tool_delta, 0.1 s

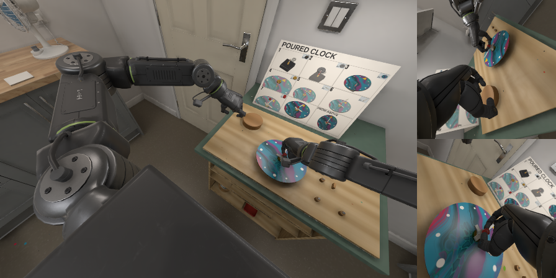R 272 441 251, 3 100 7, 11 -7 99, 3, tips 15 27 90, 16 47 92, 6 37 53, -9 36 47, -18 35 43. L 96 383 400, 19 95 26, -89 6 45, 18, tips 14 -18 90, 14 -61 91, 5 -37 62, -8 -34 55, -18 -33 50. Base. Camera 504, 0 80 59, 100 0 0

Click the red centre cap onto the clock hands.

R500499502500500500497t502515492i502485490m500500500r500500500l500500500 L500500500500500500499t500500500i500500500m500500500r500501500l501500500 B500500500
